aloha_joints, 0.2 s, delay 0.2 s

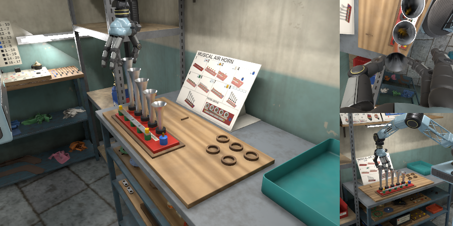R joints -73 54 -56 94 50 61 167, 630 424 288, -1 0 -100, -97 -24 1, 44, tips 0 -36 176, 30 97 176, 0 31 178, -30 97 176. Torso joints 709. Base. Camera 211 -593 523, 48 77 -42, 84 -54 -4
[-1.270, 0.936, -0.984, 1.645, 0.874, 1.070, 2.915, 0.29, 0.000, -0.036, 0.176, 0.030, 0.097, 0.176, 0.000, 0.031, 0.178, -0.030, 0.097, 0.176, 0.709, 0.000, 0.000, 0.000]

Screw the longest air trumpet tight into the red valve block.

[-1.265, 0.933, -0.978, 1.641, 0.866, 1.070, 2.886, 0.30, 0.000, -0.037, 0.176, 0.030, 0.097, 0.176, 0.000, 0.032, 0.179, -0.030, 0.097, 0.176, 0.709, 0.000, 0.000, 0.001]
